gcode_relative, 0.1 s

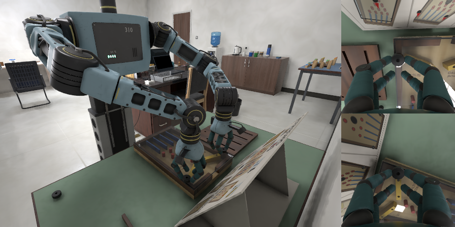R 502 -12 844, 0 0 -100, -93 -37 0, 21, tips 18 -19 130, 19 19 131, -19 13 130, -19 -13 129. L 488 190 842, 0 0 -100, -3 -100 0, 22, tips 19 19 130, 19 -19 131, -19 -14 130, -19 14 130. Base. Camera 783 -337 1256, -68 61 -41, 67 74 -2

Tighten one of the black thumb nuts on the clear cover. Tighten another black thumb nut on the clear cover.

T1 G91 G1 X3.5 Y-0.7 Z-0.1 A0.1 B0.1 C-12.0 S4.7
T1 M100 (thumb) 0.0 0.9 -0.2
T1 M100 (index) 0.0 -0.9 -0.6
T1 M100 (ring) 0.0 1.2 0.4
T2 G91 G1 X2.5 Y3.3 Z-0.1 A0.0 B0.0 C-11.8 S3.5
T2 M100 (thumb) 0.0 -3.3 -1.9
T2 M100 (index) 0.0 4.9 -3.1
T2 M100 (middle) 0.0 4.7 -3.0
T2 M100 (ring) 0.0 -4.7 -3.0
